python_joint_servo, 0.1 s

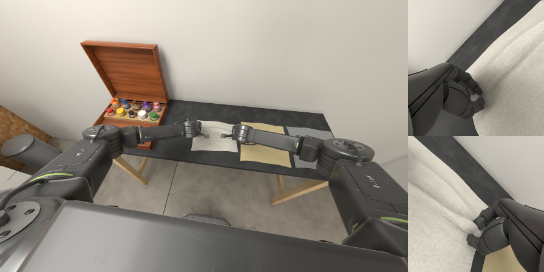R joints 64 28 -99 85 -154 57 -96, 568 -92 852, 1 0 -100, 100 -2 1, 10, tips 14 33 102, 18 47 104, 3 65 105, -10 52 102, -23 53 92. L joints 56 31 -89 86 19 -56 77, 572 107 851, 7 0 -100, -100 3 -7, 11, tips 13 -33 101, 18 -51 104, 3 -63 105, -10 -54 102, -23 -56 92. Torso joints 820. Base. Head 8 55. Camera 126 10 1479, 56 8 -82, 14 -99 0
right.servo_j([1.117, 0.483, -1.733, 1.477, -2.680, 0.998, -1.670])
right.gripper.move(0.010)
right.move_thumb(0.014, 0.033, 0.102)
right.move_index(0.018, 0.047, 0.104)
right.move_middle(0.003, 0.065, 0.105)
right.move_ring(-0.010, 0.052, 0.102)
right.move_little(-0.023, 0.053, 0.092)
left.servo_j([0.979, 0.545, -1.557, 1.505, 0.330, -0.971, 1.349])
left.gripper.move(0.011)
left.move_thumb(0.013, -0.033, 0.101)
left.move_index(0.018, -0.051, 0.104)
left.move_middle(0.003, -0.063, 0.105)
left.move_ring(-0.010, -0.054, 0.102)
left.move_little(-0.023, -0.056, 0.092)
torso.move(0.820)
base.move(0.000, 0.000, 0.000)
head.move(0.141, 0.961)

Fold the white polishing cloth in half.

right.servo_j([1.113, 0.481, -1.734, 1.471, -2.671, 0.994, -1.674])
right.gripper.move(0.000)
right.move_thumb(0.014, 0.034, 0.101)
right.move_index(0.018, 0.047, 0.103)
right.move_middle(0.004, 0.059, 0.104)
right.move_little(-0.023, 0.054, 0.092)
left.servo_j([0.967, 0.545, -1.555, 1.506, 0.297, -0.974, 1.372])
left.gripper.move(0.009)
left.move_thumb(0.013, -0.034, 0.101)
left.move_index(0.018, -0.052, 0.104)
left.move_middle(0.003, -0.058, 0.104)
left.move_ring(-0.010, -0.053, 0.102)
left.move_little(-0.023, -0.056, 0.091)
